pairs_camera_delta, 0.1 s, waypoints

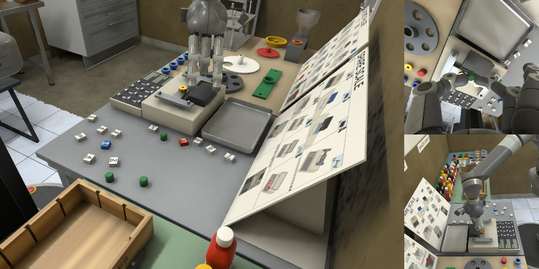R 2 -180 748, -7 80 59, 2 60 -80, 10, tips 0 -19 158, 30 114 166, 0 15 160, -30 112 167. Camera 470, 7 -77 -63

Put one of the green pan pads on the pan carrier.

position x=+17 y=-6 z=+23 rotation rx=+0.2 ry=+1.0 rz=+0.3 grip=-10 thumb thumb_x=+0 thumb_y=+3 thumb_z=-1 index index_x=+0 index_y=-2 index_z=+2 middle middle_x=+0 middle_y=-2 middle_z=-2 ring ring_x=+0 ring_y=+2 ring_z=-2
